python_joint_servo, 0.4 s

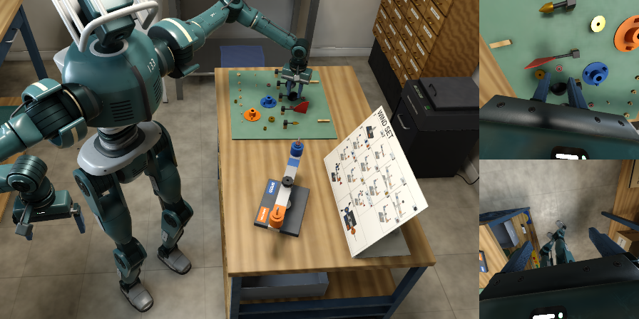R joints 135 102 -112 135 -80 112 -105, 257 -386 300, 0 -1 -100, -62 -78 1, 110. L joints 90 104 -114 81 94 -65 -95, 238 664 93, 1 0 -100, -95 -33 -1, 33. Torso joints 495. Base. Camera 931 -548 1182, -42 53 -74, 76 65 4
right.servo_j([2.352, 1.773, -1.946, 2.356, -1.396, 1.952, -1.825])
right.gripper.move(0.110)
left.servo_j([1.573, 1.816, -1.998, 1.415, 1.643, -1.137, -1.656])
left.gripper.move(0.033)
torso.move(0.495)
base.move(0.000, 0.000, 0.000)

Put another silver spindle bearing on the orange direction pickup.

right.servo_j([2.352, 1.772, -1.947, 2.356, -1.396, 1.952, -1.824])
left.servo_j([1.566, 1.808, -2.020, 1.390, 1.659, -1.110, -1.678])
